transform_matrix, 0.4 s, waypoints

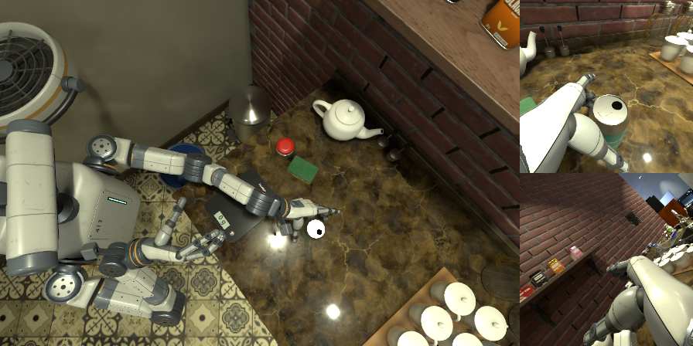R 410 14 1141, 53 85 8, 80 -53 30, 96, tips 15 -12 123, 21 106 124, 4 106 125, -13 107 122, -28 104 102. L 698 35 881, 38 -50 -78, -80 -60 0, 96, tips 15 12 123, 27 -143 97, 4 -106 125, -13 -107 122, -28 -104 102. Camera 551 -19 1697, -4 25 -97, 99 12 -1
right matrix: -0.293 0.796 0.529 0.410 0.096 -0.526 0.845 0.014 0.951 0.298 0.077 1.141; gripper: 0.096; thumb: 0.015 -0.012 0.123; index: 0.021 0.106 0.124; middle: 0.004 0.106 0.125; ring: -0.013 0.107 0.122; little: -0.028 0.104 0.102
left matrix: 0.467 -0.800 0.378 0.698 -0.622 -0.601 -0.503 0.035 0.629 0.000 -0.778 0.881; gripper: 0.096; thumb: 0.015 0.012 0.123; index: 0.027 -0.143 0.097; middle: 0.004 -0.106 0.125; ring: -0.013 -0.107 0.122; little: -0.028 -0.104 0.102

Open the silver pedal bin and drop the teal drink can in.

right matrix: -0.293 0.797 0.529 0.410 0.096 -0.526 0.845 0.014 0.951 0.298 0.078 1.141
left matrix: 0.466 -0.799 0.380 0.702 -0.621 -0.602 -0.502 0.029 0.630 -0.002 -0.777 0.872; middle: 0.004 -0.105 0.125; ring: -0.013 -0.106 0.122
